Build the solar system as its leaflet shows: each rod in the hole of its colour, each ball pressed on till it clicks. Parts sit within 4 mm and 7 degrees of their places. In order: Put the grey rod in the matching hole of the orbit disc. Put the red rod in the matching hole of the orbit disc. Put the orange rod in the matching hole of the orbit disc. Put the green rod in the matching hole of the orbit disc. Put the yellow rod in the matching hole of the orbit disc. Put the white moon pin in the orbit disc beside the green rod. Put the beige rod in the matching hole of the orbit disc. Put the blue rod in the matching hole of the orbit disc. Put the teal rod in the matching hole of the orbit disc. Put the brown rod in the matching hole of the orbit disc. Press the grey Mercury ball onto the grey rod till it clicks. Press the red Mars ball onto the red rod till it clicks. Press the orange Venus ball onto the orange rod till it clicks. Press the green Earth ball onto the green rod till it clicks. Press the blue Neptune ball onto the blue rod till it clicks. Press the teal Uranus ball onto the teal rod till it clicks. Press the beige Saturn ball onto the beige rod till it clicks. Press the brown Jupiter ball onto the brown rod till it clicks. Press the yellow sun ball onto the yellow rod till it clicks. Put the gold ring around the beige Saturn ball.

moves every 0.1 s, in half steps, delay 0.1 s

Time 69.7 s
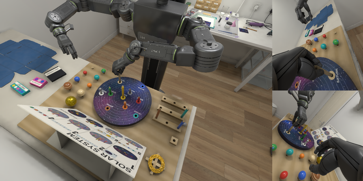C552 R418618400519595474555467423031t513518604i520560605m505561605r492534555l482533550e418582498 L482633385499600500600501507005t513470604i517452606m504452605r492467556l482467550e569570349

L504518502
L506520501
L506522501
L506522501
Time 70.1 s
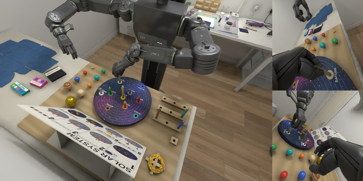C552 R418618400519595474555467423031t513518604i520560605m505561605r492534555l482533550e418582498 L482636385499600500600501507005t513470604i517452606m504452605r492467556l482467550e569573348

hold
L504506502
hold
hold
hold
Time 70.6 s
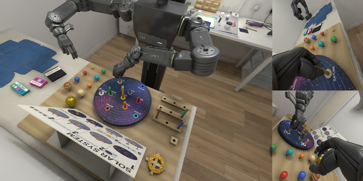C552 R418618400519595474555467423031t513518604i520560605m505561605r492534555l482533550e418582498 L483639385499600500600501507005t513470604i517452606m504452605r492467556l482467550e569575348

Lt499499500i501500500m499500500
Lt499500500i500501500m500500501
Lt500501500i500499500m500499500
Lt500501500i499498500m500499500
Lt500502500i499497500m500498499
Lt500503500i499497500m500497500
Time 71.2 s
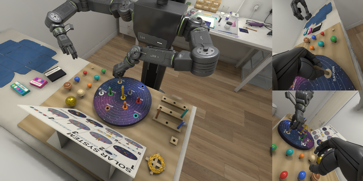C552 R418618400519595474555467423031t513518604i520560605m505561605r492534555l482533550e418583498 L483639385499600500600501507008t513472605i517451606m504451606r492467556l482467550e569575348

Lt500507500i501492500m501492500
Lt500505500i502493500
Li503495500
Lm501499500
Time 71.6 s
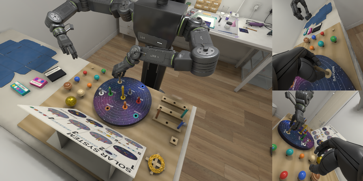C552 R418618400519595474555467423031t513518604i520560605m505561605r492534555l482533550e418582498 L483639385499600500600501507020t513477605i517444606m504444606r492467556l482467550e569575348

hold
hold
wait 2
L503486499
L503462499
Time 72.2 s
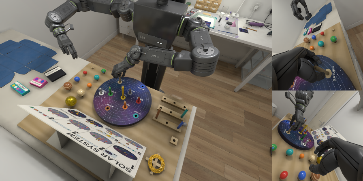C552 R418618400519595474555467423031t513518604i520560605m505561605r492534555l482533550e418582498 L483639385499600500600501507023t513478605i520443606m505443606r492467556l482467550e569575348

L504436502
L504416502e510440507
L517414489500496500500
L545426462500492500500
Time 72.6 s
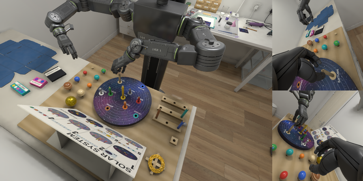C552 R418618400519595474555467423031t513518604i520560605m505561605r492534555l482533550e418582498 L483628385499600500600501507023t513478605i520443606m505443606r492467556l482467550e570569349

L571450438500488500500
L592476419500486500500
L600496412500484500500e624506504
L601506411500484500500e624510513
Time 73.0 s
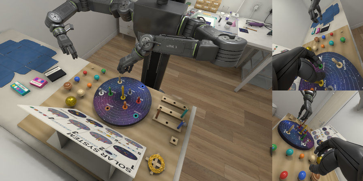C552 R418618400519595474555467423031t513518604i520560605m505561605r492534555l482533550e418582498 L495620374498600500599502514023t513478605i520443606m505443606r492467556l482467550e585564349

L601510411500484500500
L601510411500484500500
L602510409500484500500
L604510410501484498500
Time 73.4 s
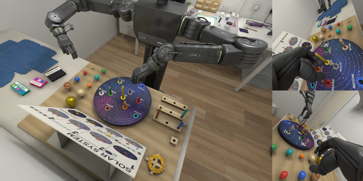C552 R418618400519595474555467423031t513518604i520560605m505561605r492534555l482533550e418583498 L512621358497600500597503524023t513478605i520443606m505443606r492467556l482467550e607566352

L603510412499484497500e595522543
L603510412498484499500e584518546
L601510411498482499500
L601510411500482500500
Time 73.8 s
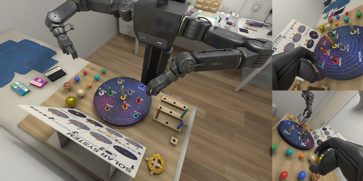C552 R418618400519595474555467423031t513518604i520560605m505561605r492534555l482533550e418582498 L529623342497600499594503533023t513478605i520443606m505443606r492467556l482467550e625571359

L601508411501482498500
L601508411498484499500
L600508412498484499500
L597510413498484499500
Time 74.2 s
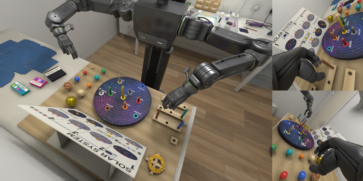C552 R418618400519595474555467423031t513518604i520560605m505561605r492534555l482533550e418582498 L547625326497600499591503542023t513478605i520443606m505443606r492467556l482467550e635575367

L585516425498486499500
L563528445498490499500
L539528469498494499500
L519520485
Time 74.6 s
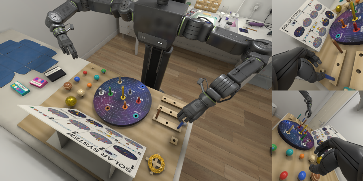C552 R419618400519595474555468423031t513518604i520560605m505561605r492534555l482533550e418582498 L561628314497600499587503549023t513478605i520443606m505443606r492467556l482467550e640578371

hold
hold
hold
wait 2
L498516504
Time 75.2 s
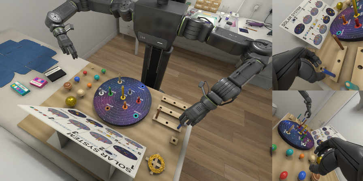C552 R418618400519595474555468423031t513518604i520560605m505561605r492534555l482533550e418582498 L562630313498600499587503550023t513478605i520443606m505443606r492467556l482467550e640579371

L497536505
L499544506
L501540503
L501526503
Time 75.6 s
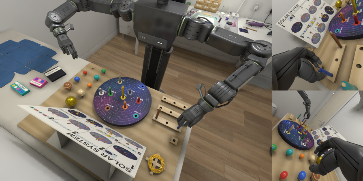C552 R418618400519595474555468423031t513518604i520560605m505561605r492534555l482533550e418582498 L561636313498600499587503550023t513478605i520443606m505443606r492467556l482467550e640580371

hold
hold
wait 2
Lt500491500i498506500m498508500
hold
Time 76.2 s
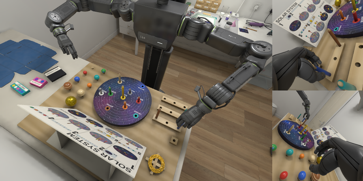C552 R418618400519595474555468423031t513518604i520560605m505561605r492534555l482533550e418582498 L561638313498600498587503550023t513478605i520443606m505443606r492467556l482467550e639580370

L502498501i499507500m499507500
Li500506500
Lm500503499
Lt500497499m500505498
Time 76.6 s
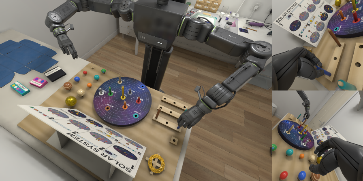C552 R418618400519595474555468423031t513518604i520560605m505561605r492534555l482533550e418582498 L561638313498600498587503550008t513471605i518450606m504450606r492467556l482467550e639580370

Lt500496498m500506497
Lt500495497m500507496
Lt499494497
Lt498493498
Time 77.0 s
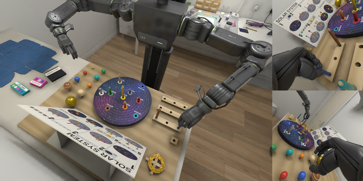C552 R418618400519595474555468423031t513518604i520560605m505561605r492534555l482533550e418582498 L561638313498600498587503550005t514470604i518453606m503452605r492467556l482467550e639580370

hold
hold
hold
L502484501
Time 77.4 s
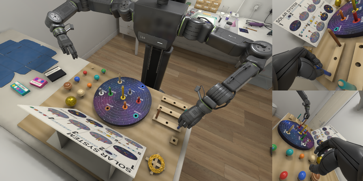C552 R418618400519595474555468423031t513518604i520560605m505561605r492534555l482533550e418582498 L561638313498600498587503550004t514469604i518453606m503453605r492467556l482467550e639580370

L502468501
L501450503e501486503
L498442508e499484502
L482444531500510500500
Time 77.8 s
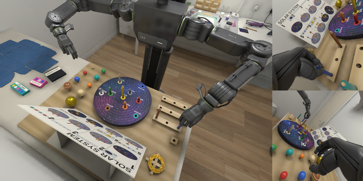C552 R418618400519595474556468423031t513518604i520560605m505561605r492534555l482533550e418582498 L562634313498600499587503550004t514469604i518452606m503452605r492467556l482467550e640579371

L462456559500522500500
L447472585500534500500
L437486598503540499500
L434496605503542499500
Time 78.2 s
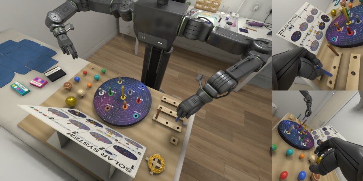C552 R418618400519595474555468423031t513518604i520560605m505561605r492534555l482533550e418582498 L556626321498600498591503541004t514469604i518453606m503452605r492467556l482467550e640577372

L433500607502542501500
L433502607502542501500e475488475
L433500607502542501500e468486470
L433500607502542501500e460482465
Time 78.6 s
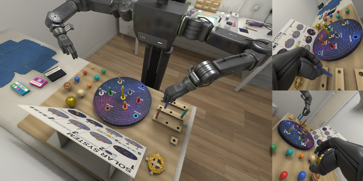C552 R418618400519595474556468423031t513518604i520560605m505561605r492534555l482533550e418582498 L544625339498600499599502517004t514469604i518453606m503452605r492467556l482467550e637577369

L432500609502542501500e451484461
L430500608502542501500e442482456
L431500606500542500500e432482453
L433502607500542500500e421482452
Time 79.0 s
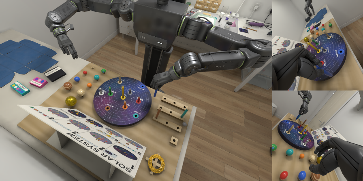C552 R418618400519595474555468423031t513518604i520560605m505561605r492534555l482533550e418582498 L532625357498600500600502492004t514469604i518453606m503452605r492467556l482467550e629573362

L437504603502540501500e415484455
L450512582502532501500
L466520557502522501500
L483518532502512501500
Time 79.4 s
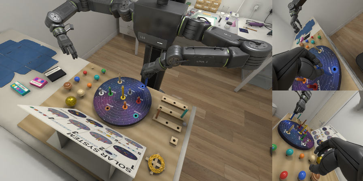C552 R418618400519595474555468423031t513518604i520560605m505561605r492534555l482533550e418583498 L521626374499600500595501469004t514469604i518452606m503452605r492467556l482467550e616570354

hold
L500504504
hold
L502500501
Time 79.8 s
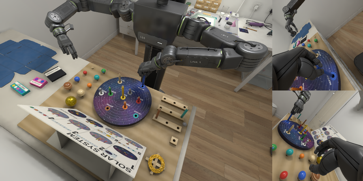C552 R418618400519595474555467423031t513518604i520560605m505561605r492534555l482533550e418582498 L519628378499600501593501464004t514469604i518453606m503452605r492467556l482467550e612571353

L502500501
L504508502
L504518502
L504522502
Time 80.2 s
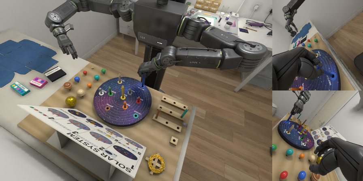C552 R418618400519595474555467423031t513518604i520560605m505561605r492534555l482533550e418583498 L519629378499600501593501464004t514469604i518453606m503452605r492467556l482467550e611571352

L502520501
L502520501
L502520501
L502522501
